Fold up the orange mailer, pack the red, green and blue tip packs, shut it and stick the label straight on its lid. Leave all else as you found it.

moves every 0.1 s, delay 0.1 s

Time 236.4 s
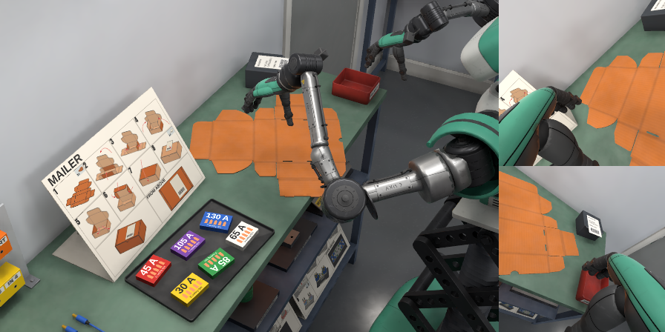C540 R598735636499600500421499561096t515488623i521606624m504606625r487607622l472604602e681710674 L515735582500600500579500438096t515512623i521394624m504394625r487393622l472396602e551736500

hold
R500497500 L500497500
R501492499e497502499 L501491499e502496502
R501484499e496500498 L501484499e503490503
R501478499e496494497 L501476499501500501500e505483504
R501474499501500501500e497490496 L502474499e504479505
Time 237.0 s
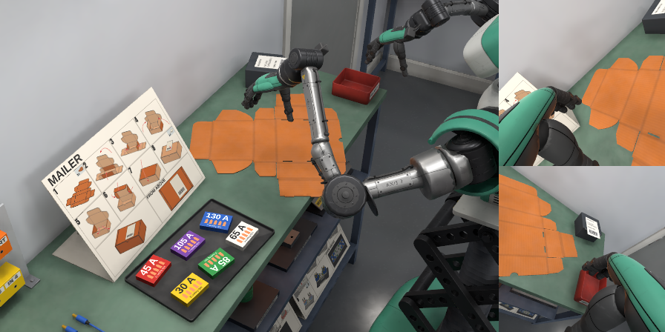C540 R598730635499600500421499561096t515488623i521606624m504606625r487607622l472604602e680710674 L515730582500600501579500438096t515512623i521394624m504394625r487393622l472396602e552734501

R501471499e497487495 L501471500e504477505
R500475500e498486496 L500475500e504478504
R500478501e499485496 L500478500e504479503
R500481500e500485496 L500481500e504480502
R500479499e499485496 L500480500e504480502
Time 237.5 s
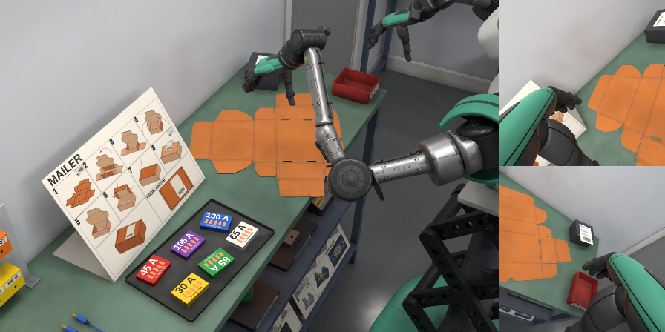C540 R598717635498600501421498561096t515488623i521606624m504606625r487607622l472604602e679703672 L515718582500600501579501438096t515512623i521394624m504394625r487393622l472396602e554724503

R500479500e499485496 L500479500e504479502
R500478500e499484496 L500478500e504478502
R500479500e500483496 L500479500e504478502
R500478500e499483496 L500478501e504478502
R500478500e498484496 L500478500e503478503
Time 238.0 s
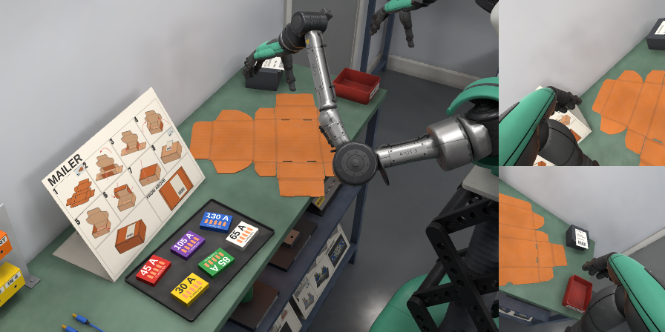C540 R598707635498600501421498561096t515488623i521606624m504606625r487607622l472604602e679695670 L515707582500600501579501438096t515512623i521394624m504394625r487393622l472396602e556713504

R500479500499500499500e498486496 L500480500e503479503
R499480501e498487496 L499481500499500500500e503480503
R499482501e498489496 L499482501e504481502
R500488500e498494496 L500487501e503486502
Re498501497 Le503495501
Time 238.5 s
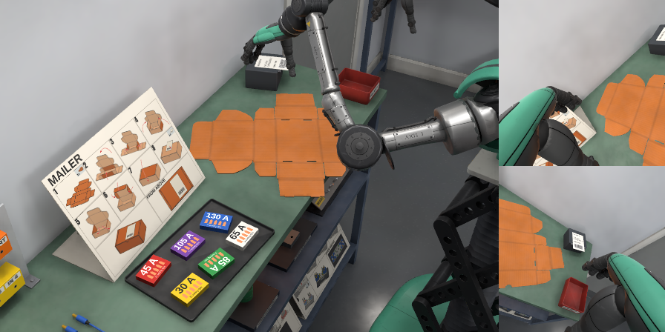C540 R598697635499600500421499561096t515488623i521606624m504606625r487607622l472604602e678688668 L515697582500600500579500438096t515512623i521394624m504394625r487393622l472396602e557703505

L500500500500500499500
hold
R499499500
hold
hold
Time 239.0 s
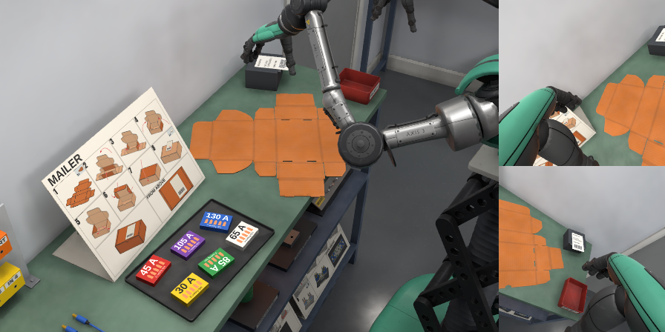C540 R598696636499600500421499561096t515488623i521606624m504606625r487607622l472604602e677689667 L515697582501600500579500438096t515512623i521394624m504394625r487393622l472396602e558702505

B502501501
B508503506
B516507514
B525510522
B531513527
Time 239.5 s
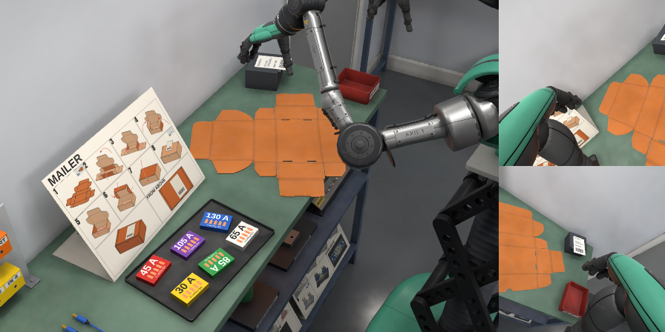C540 R593696635498600500420499559096t515488623i521606624m504606625r487607622l472604602e672689668 L511696579500600500580500440096t515512623i521394624m504394625r488393622l472396602e556701505

B535514529
B534515529
B531513527
B524510522
B517506514
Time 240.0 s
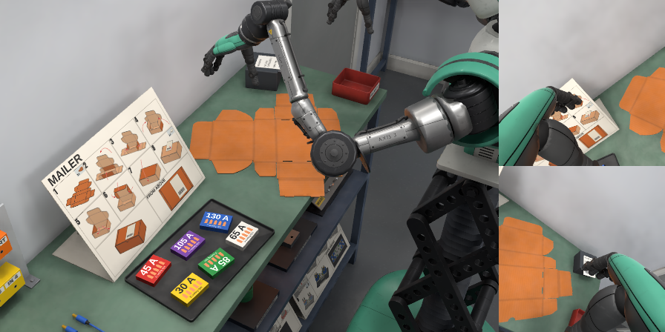C540 R566697632500600500414500552096t515488623i521606624m504606625r487607622l472604602e644689672 L490697569501600500586499448096t515512623i521394624m504394625r487393622l472396602e544701499

hold
hold
hold
L503498499
hold
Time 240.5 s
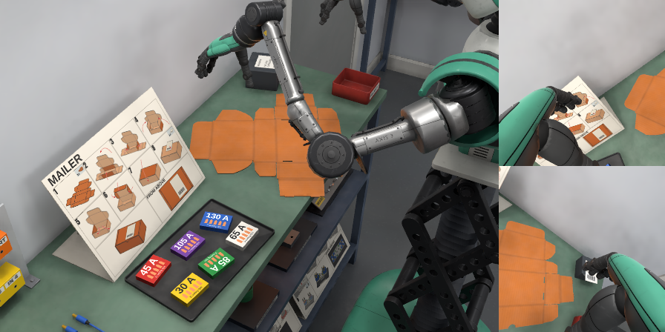C540 R563696631499600500413499550096t515488623i521606624m504606625r487607622l472604602e637689673 L488696567500600500586500450096t515512623i521394624m504394625r487393622l472396602e541701497

hold
hold
hold
hold
hold
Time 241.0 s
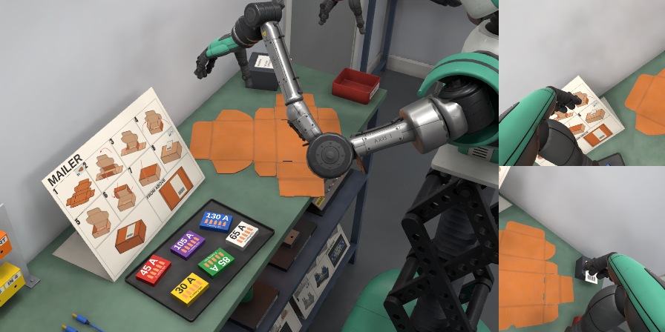C540 R562696631499600500413499550096t515488623i521606624m504606625r487607622l472604602e637689673 L487697567501600500586500450096t515512623i521394624m504394625r487393622l472396602e541701497

Lt500504499i500495498m500498499
Lt497512494i500491495m500491495r500495497l500498499
Lt501519489i500480487m500483489r500487492l499491494
Lt501519487i500480485m500481487r500483489l499487490
Lt503514488m500488490r500482487l498482483
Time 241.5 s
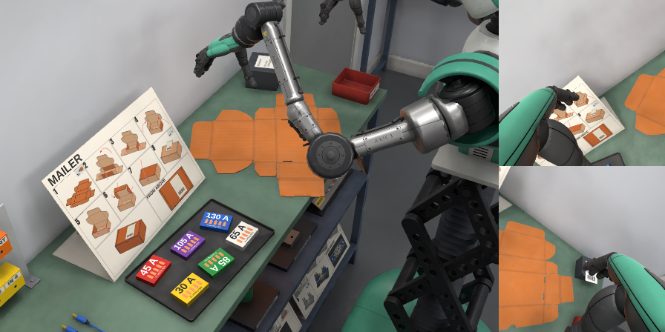C540 R562696631499600500413499550096t515488623i521606624m504606625r487607622l472604602e637689673 L487697567501600500586500450096t514526616i521381618m504382618r487385617l471391599e541701497

Lt500507493i500492492m500491492r500489491
Lt500503497i500497497r500493494
Lt498501499r500497497l499497496
L500500500t500500499
Rt500496499i500505498m500502499r500501500 Lt500500499
Rt500488495i500514493m500509495r500506497l500502498
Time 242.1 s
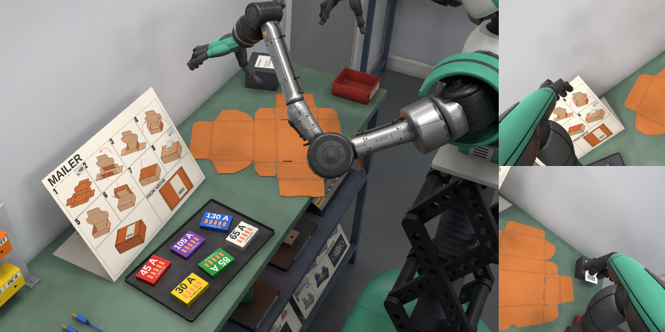C540 R562696631499600500413499550096t515488623i521606624m504606625r487607622l472604602e637689673 L487697567500600501586500450096t515536607i521370607m504370608r487370605l470376585e541701497

Rt499481489i500522486m500517489r500514492l499509494
Rt501480486i500519485m500519487r500516489l499513490
Rt501486487i500514487m500512490r500517487l497519483
Rt503493492i500506492m500509492l498514486
Rt499498496r500508493
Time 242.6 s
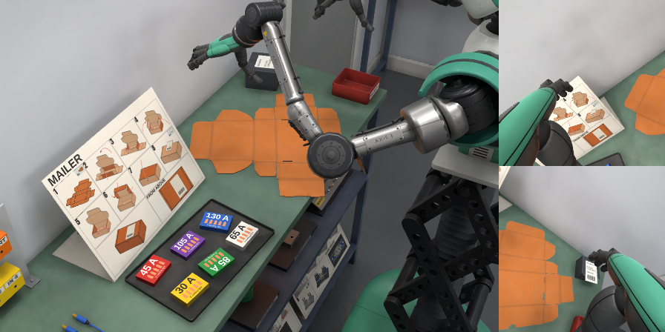C540 R562696631499600500413499550096t516466609i521627611m504626612r487623611l471617593e637689673 L487697567501600500586500450096t515536606i521370607m504370608r487369605l470377586e541701497

Rt499499499i500501499r500503497l500503496
Rt498503503i500496503m500496503r500496504l502496504 L503505500t500497503i500504503m500503503r500503503l501504504
Rt500509508i500490508m500490509r500489509l502491510 L513524502502498498500t500491508i500510508m500509508r500509508l502509509
Rt500512510i500488510m500489510r500488510l502489511 L524545505503496496500t500488510i500513510m500512510r500512510l502512511
Rt500510508i500488509m500489509r500487509l501488510 L530557506504495494500t500490508i500512509m500512509r500512509l500512510
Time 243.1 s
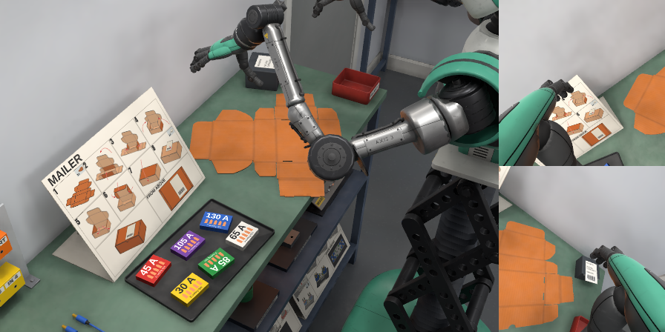C540 R562696631499600500413499550096t515465608i521628608m504628610r487628607l471621588e637689673 L488698567501600501586500450096t515535607i521372608m504371609r487371606l471380589e542704496

Rt500507505i500488508m500487508r500487508l500489508 L531558506504496494500t500492505i500512508m500512508r500513508l500511507
Rt500505503i500487508m500487507r500487506l500490507 L531558506505496494500i500512507m500512507r500513507l500510506
Rt500504502i500488506m500487505r500488504l500491506 L531558506504496495500t500496502i500512506m500512505r500512505l500509505
Rt500505502i500487504m500488502r500489502l500492504 L531558506504495494500t500496502i500512504m500512503r500511503l500505503
Rt500507504i500489502m500489501 L530558506504495494500t500493504i500510502m500511501r500510501l500503502
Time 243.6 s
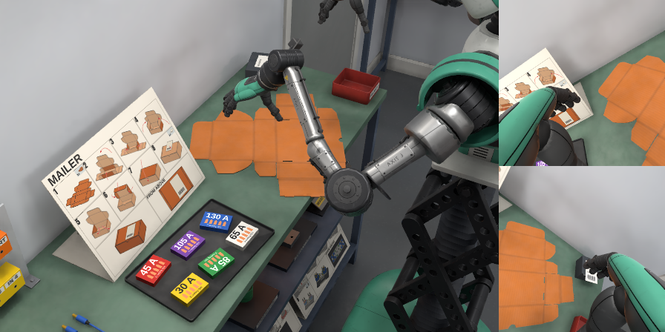C540 R562696631499600500413499550096t515479618i521609622m504609624r487608620l472604602e637689673 L503726570509599509590495456096t515521618i521391622m504390623r487391620l472399604e553719486

Rt500508504m500495500r500495500l500498501 L530558506504495494500t500492504i500508501m500511501r500512500l500506503
Rt500510504m500497500r500497500 L531558506504496495500t500491504i500510500m500513500r500512500l500510503
Rt500510502m500500499 L531558506504496495500t500489503i500513500m500512500r500512500
Rt500510503i500494501m500497500 L528553505504496495500t500490502i500512500m500512500r500513500l500509501
Rt500504500i501500500m500499500l500505497 L518533503t500490501i500513500m500512500r500512500l500506500
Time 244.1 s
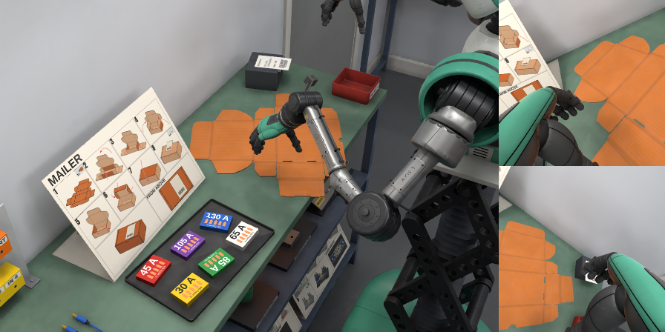C540 R562696631499600500413499550092t515490623i521596625m504597625r487598622l472598606e637689673 L519755573518597517592489463088t515511623i521407625m504409625r488409621l472410609e566730479

Rt500508501i500497500m500498500l500502499 L507512501t500489500i500505500m500506500r500505500l500505500
Rt500518501i500494500m500496500l500499501 Lt500489500i500505500m500505500r500505500l500505500
Rt500499500i500502500m500501501l500501500 L500500500t500490500i500504500m500503500
Rt500495499m500502500l500497501 Lt500489500
Rm500503500 Lt500499500i500501500m500501500
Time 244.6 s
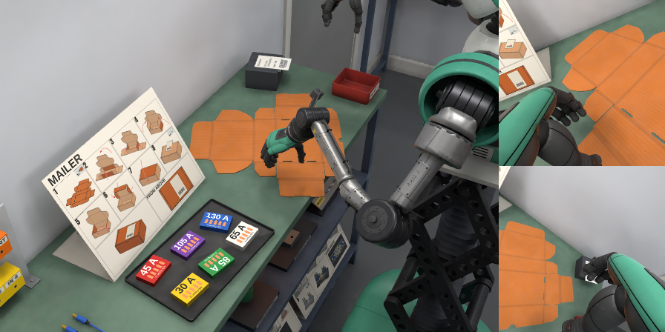C540 R562696631499600500413499550070t515507626i521590626m504594625r488597622l472599605e637689673 L525766575521596520593487466056t515493625i521422625m504422625r488422621l472421609e570733478

Lt500489499i500507499m500504499
Lt500498500i501500500m500501500
R499500500 Lt500495500i500499500
R494502502499499500500
R485505506497497500500e497509497 Lm500499500
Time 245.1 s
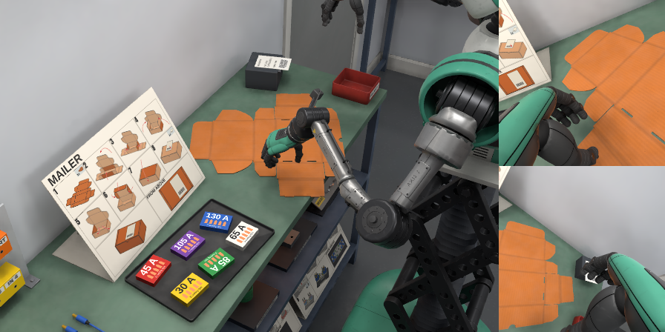C540 R562696631499600500413499550084t515497624i521596626m504596625r488597622l472597606e637689673 L525766575521596520593487466045t515484625i521425625m504425625r488423621l472421609e570733478

R475509511494495499500e496515496
R465515517492493499500e493521493
R459523524492493500500e493525491
R455533531492493501500e494530489
R456544538492493501500e495533487
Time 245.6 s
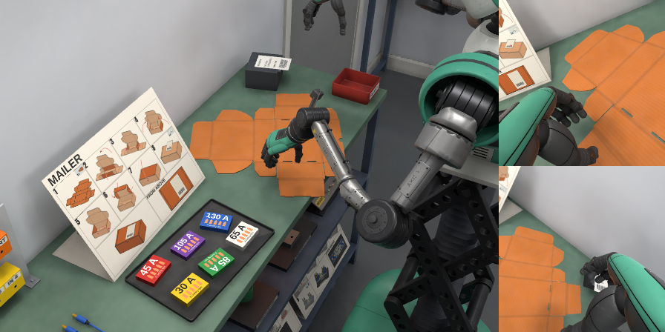C540 R549702637501599490409505542084t515497624i521596626m504596625r487597622l472597606e634696670 L525766574521596520593487466045t515483625i521423625m504424625r488423621l472421609e570733478

R460557543493493501500e497536485
R467570545494495501500e499536483
R476578544496496501500e501535482
R486583541498497500500e503532482
R496581534499498499500e504529483
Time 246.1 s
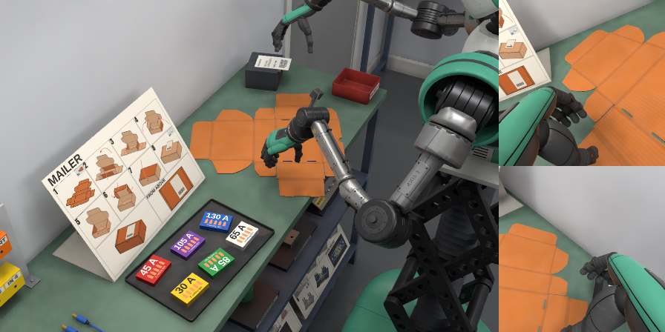C540 R531731657503598478406510531084t515497624i521596626m504596625r487597622l472597605e632712663 L525766575521596520593487466045t515483625i521423625m504424625r488423621l472421609e570732478

R503573527500499498500e505524485
R507559519501499498500e505519488
R507541512e504513492
R504521506e503507496
hold
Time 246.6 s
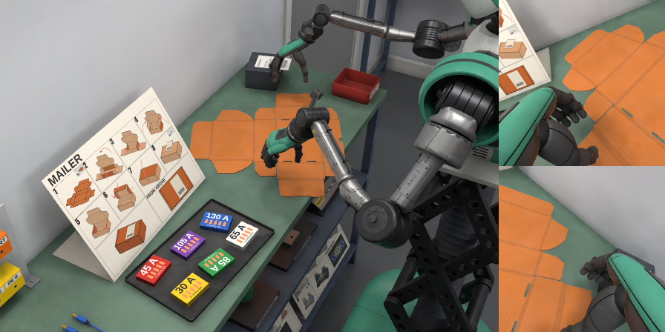C540 R532764669508597477405514528084t515497624i521596626m504596625r487597622l472597605e633723656 L525766575521596520593487466045t515483625i521423625m504424625r488423621l472421609e570732478

hold
hold
hold
R495513496501500499500 L496513497
R490526493502499499500 L492527494
